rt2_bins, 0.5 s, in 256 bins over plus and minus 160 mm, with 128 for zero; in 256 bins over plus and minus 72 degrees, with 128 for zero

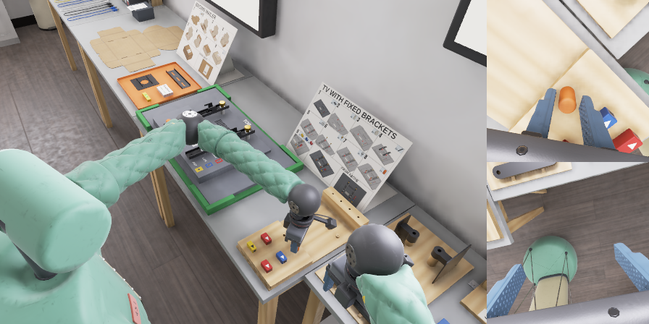R 519 -295 289, 0 0 -100, 0 -100 0, 110. L 649 -3 43, 0 0 -100, -87 -50 0, 30. Camera 161 -462 1019, 39 61 -69, 84 -54 0

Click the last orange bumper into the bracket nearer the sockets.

0 128 128 128 128 128 128 0 128 128 128 128 128 128 233
